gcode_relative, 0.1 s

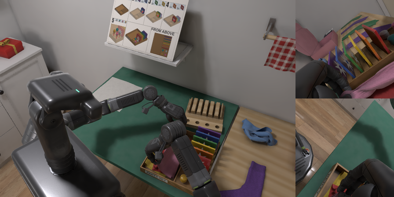R 355 -7 85, 7 -22 -97, -30 92 -23, 0, tips 15 45 122, 22 56 125, 4 54 125, -12 49 122, -28 52 109. L 564 56 86, 10 -28 -95, -30 91 -30, 0, tips 16 -45 122, 22 -58 125, 4 -57 125, -12 -53 121, -28 -56 110. Base. Camera -46 -396 956, 50 55 -67, 72 -69 -3

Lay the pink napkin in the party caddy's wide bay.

T1 G91 G1 X-0.3 Y2.1 Z-3.0
T2 G91 G1 X-0.8 Y3.1 Z-2.0
